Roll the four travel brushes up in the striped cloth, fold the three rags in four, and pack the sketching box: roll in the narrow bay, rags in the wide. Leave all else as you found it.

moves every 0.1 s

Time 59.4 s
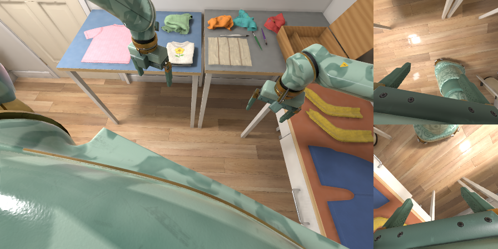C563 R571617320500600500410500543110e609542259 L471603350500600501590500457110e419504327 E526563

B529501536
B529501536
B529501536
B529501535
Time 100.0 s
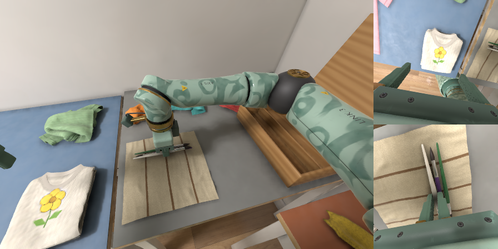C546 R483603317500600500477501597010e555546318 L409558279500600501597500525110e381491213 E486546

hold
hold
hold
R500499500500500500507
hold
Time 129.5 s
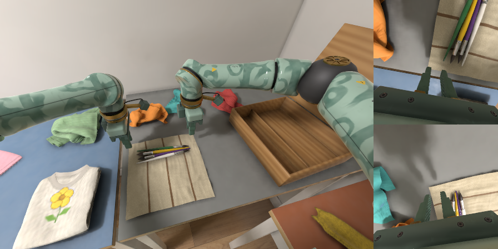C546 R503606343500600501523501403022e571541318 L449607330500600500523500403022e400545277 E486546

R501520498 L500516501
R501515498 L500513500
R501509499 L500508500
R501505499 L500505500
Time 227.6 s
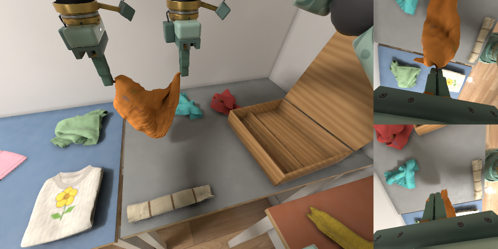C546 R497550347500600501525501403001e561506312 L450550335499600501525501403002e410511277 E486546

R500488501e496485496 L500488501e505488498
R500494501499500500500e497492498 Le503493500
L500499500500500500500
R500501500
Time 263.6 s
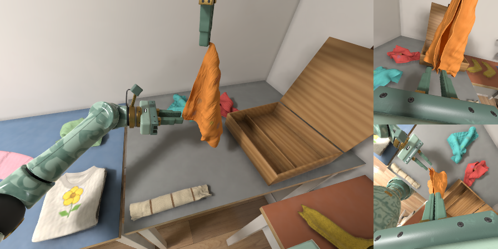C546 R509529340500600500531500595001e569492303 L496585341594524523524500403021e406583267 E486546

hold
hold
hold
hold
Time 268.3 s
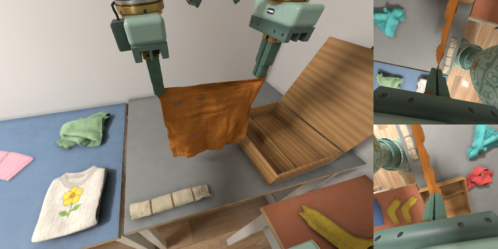C546 R541542328498600499476500597001e603502293 L486542314504600501525500403002e423499276 E486546

R504502499500499498500 L497499497499500504500
hold
hold
hold
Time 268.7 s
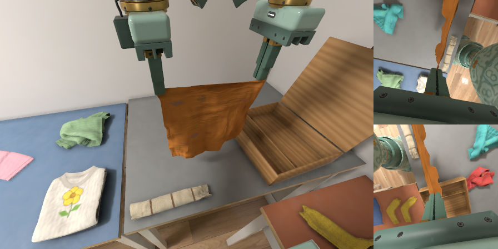C546 R541542327499600499475501597001e604502293 L486542313501600500525500403002e425498276 E486546

hold
L496501500
hold
hold
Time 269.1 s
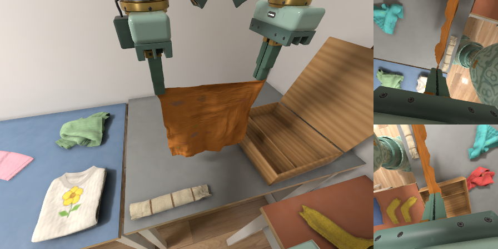C546 R541542327499600499475501597001e604502293 L486542313501600500525500403002e425498276 E486546

hold
hold
hold
hold
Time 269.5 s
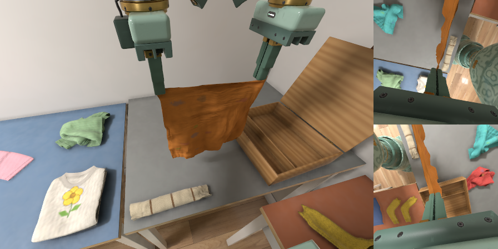C546 R541542328499600499475501597001e604502293 L486542313501600500525500403002e425498276 E486546

hold
hold
hold
hold
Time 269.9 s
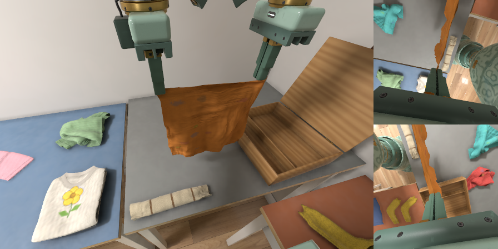C546 R541542328499600499475501597001e604502293 L486542313501600500525500403002e425498276 E486546

hold
hold
hold
hold
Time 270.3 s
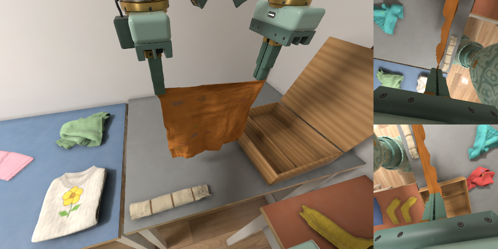C546 R541542328499600499475501597001e604502293 L486542313501600500525500403002e425498276 E486546

hold
hold
hold
R502504496 L498505496
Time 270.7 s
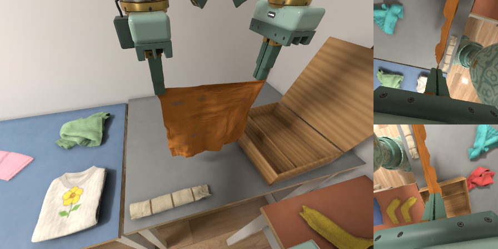C546 R541542327499600499475501597001e604502293 L486542313501600500525500403002e425498276 E486546

R502508492 L499509492
R502510489 L500511490
R502510490 L501510490
R502510490 L502510490
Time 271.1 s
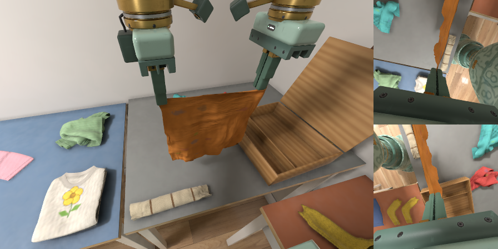C546 R541546323499600499475501597001e606504293 L487546310501600500525500403002e423499276 E486546

R502510490 L502511490
R503510490 L501512490
R503510490 L501511489
R503511490 L502512490
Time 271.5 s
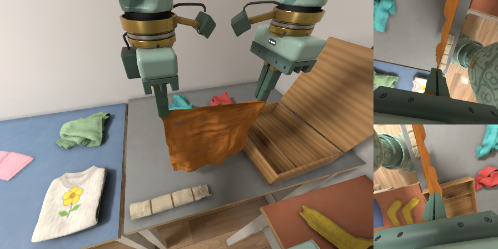C546 R542551319500600499475501597001e608506292 L488551306500600500525500403002e422500276 E486546

R503511490 L502512489
R503511491 L502512490
R503511492 L501512491
R502510493 L501512493
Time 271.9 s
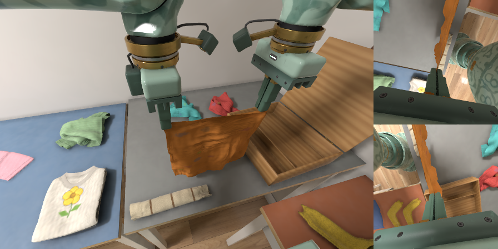C546 R543556316500600499475501597001e611509292 L489556302500600500525500403002e421501277 E486546

R502509495 L501511495
R502509497 L500509496
R501508498 L500508497
R501507498 L500508498
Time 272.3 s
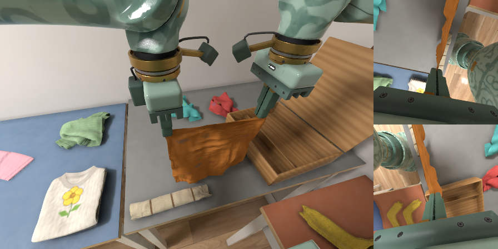C546 R543559314500600499475501597001e612511292 L490559301500600500525500403002e421503278 E486546

R501507499 L500508498
R501507499 L499507499
R501507500 L499507499
R500507502 L499508501
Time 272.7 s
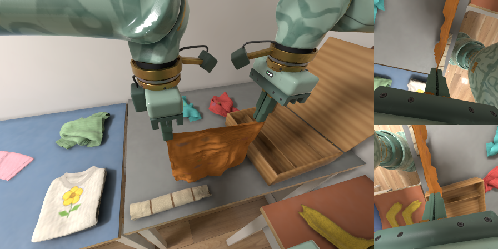C546 R543562314500600499475501597001e612512292 L490562301500600500525500403002e421504279 E486546

R499507505e499498501 L498509504
R499508509 L497509508
R498508512 L496509511
R497509514 L496510513
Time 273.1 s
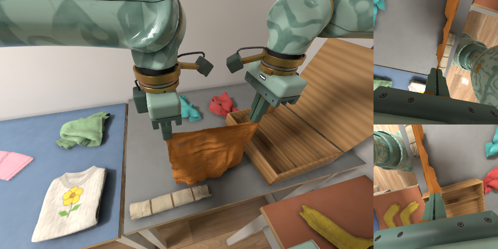C546 R542566318500600499475501597001e611512294 L489566305500600500525500403002e420507280 E486546

R497510515 L496511515
R497512515 L495512515
R497513516 L495514516
R496515518 L495516517
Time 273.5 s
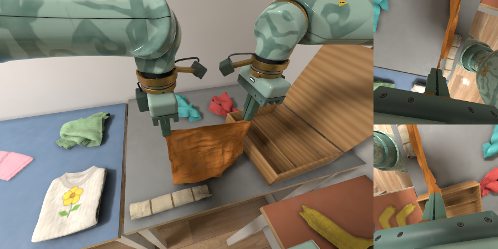C546 R540571325500600499475501597001e608514297 L487570311500600500525500403002e420512282 E486546

R496517520 L494518519
R496518520 L494519520
R496518520 L494520520
R496518520 L494519519
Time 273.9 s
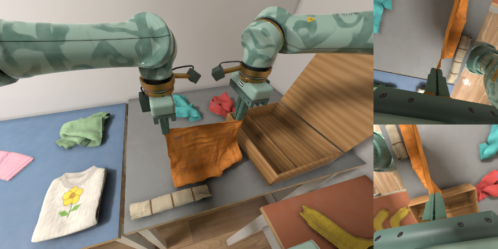C546 R538578333500600499475501597001e604516301 L485578319500600499525499403002e421519285 E486546

R496518520 L494519519
R496517519 L495518518
R496515518 L495517517
R497515517 L495516516
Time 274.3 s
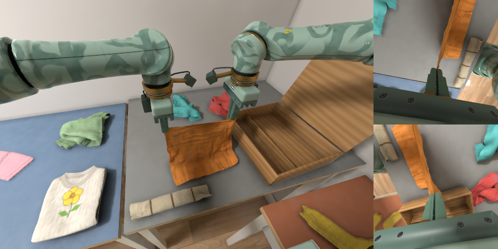C546 R536585340500600499475501597001e600519305 L483585327500600500525499403002e423525287 E486546

R497515517 L495515516
R497514517 L495515516
R497514516 L495515516
R497514515 L495515515
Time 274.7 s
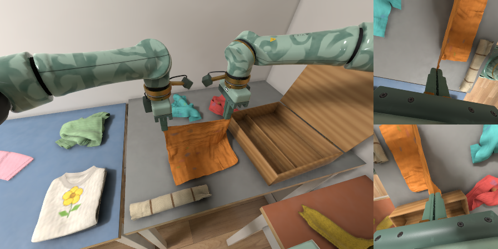C546 R535591347500600499475501597001e596522309 L481591334500600499525499403002e425530288 E486546

R497513514 L495514514
R499508510 L497509508
L498504503
hold
